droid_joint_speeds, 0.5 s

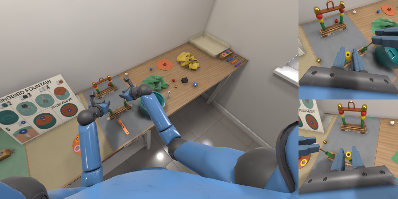R joints -24 18 92 24 -66 150, 602 112 178, 45 62 -64, 80 -59 0, 22. L joints 5 -6 122 13 -68 165, 545 213 177, 75 -14 -64, -18 -98 0, 22. Torso joints 776. Base. Camera 101 -7 830, 56 -6 -83, -11 -99 0

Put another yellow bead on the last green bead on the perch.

[0.00, -0.01, -0.05, 0.01, 0.06, -0.03, 1.00, 0.00, -0.02, -0.05, 0.01, 0.07, -0.02, 1.00, 0.000, 0.000, 0.000, 0.000]
